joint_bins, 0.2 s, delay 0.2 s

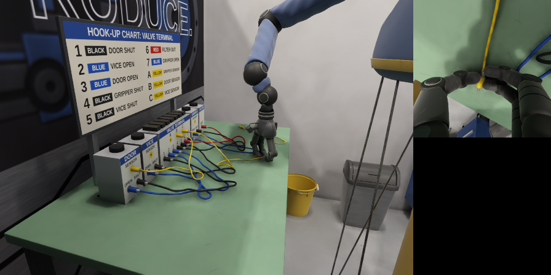R joints 63 63 -109 125 -60 -33 -141, 405 -357 851, -3 -2 -100, 28 -96 1, 4, tips 0 -15 157, 15 12 159, -15 11 160. Torso joints 939. Base. Camera 673 595 1287, -3 -94 -33, -100 3 0

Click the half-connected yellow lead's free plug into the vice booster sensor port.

137 131 127 136 120 132 136 0 128 125 131 128 130 130 128 130 130 129 128 128 128
